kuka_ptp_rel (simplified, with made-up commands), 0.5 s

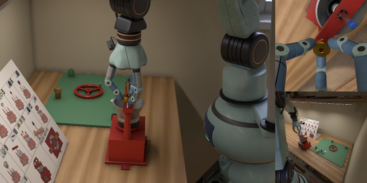R joints -43 14 97 -6 63 -139, 343 315 215, -1 -1 -100, -100 -8 1, 23, tips 0 -19 146, 17 11 146, -17 10 146. Torso joints 269. Base. Camera 312 1267 692, 0 -90 -44, -100 -3 4

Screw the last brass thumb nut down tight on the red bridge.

PTP_REL {A1 0.12, A2 0.45, A3 0.78, A4 -0.05, A5 -1.22, A6 0.03}
GRIP(8.5)
